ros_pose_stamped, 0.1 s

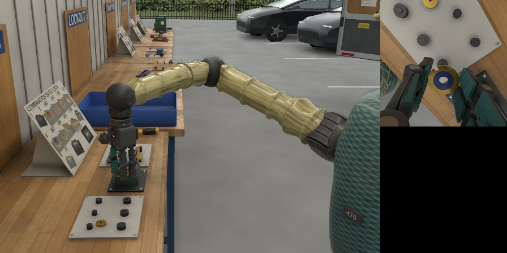R 662 -474 127, 0 0 -100, 23 -97 0, 41. Base. Camera 961 608 660, -41 -85 -33, -90 43 2
pose: {position: {x: 0.6622, y: -0.4743, z: 0.1267}, orientation: {x: 0.993, y: 0.117, z: -0.001, w: 0.000}}
gripper: {position: 0.0415}
base: {forward: 0.0000, left: 0.0000, turn_left: 0.000}

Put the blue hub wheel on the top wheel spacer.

pose: {position: {x: 0.6491, y: -0.5101, z: 0.1269}, orientation: {x: 0.999, y: -0.040, z: -0.004, w: 0.002}}
gripper: {position: 0.0357}
